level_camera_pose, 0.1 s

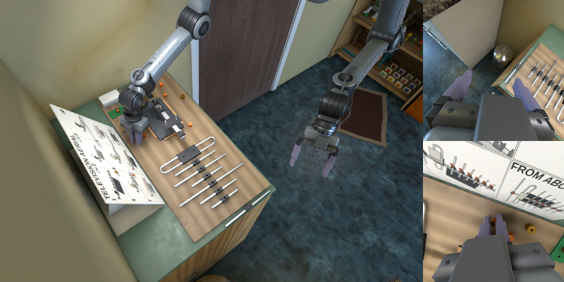R -271 937 596, -8 98 -19, -92 0 38, 15. L 339 759 393, -22 76 -61, -94 0 34, 94. Base. Camera 967, 3 84 54, 100 -4 0
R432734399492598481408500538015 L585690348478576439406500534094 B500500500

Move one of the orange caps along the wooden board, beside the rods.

R432733399492598481408500538000
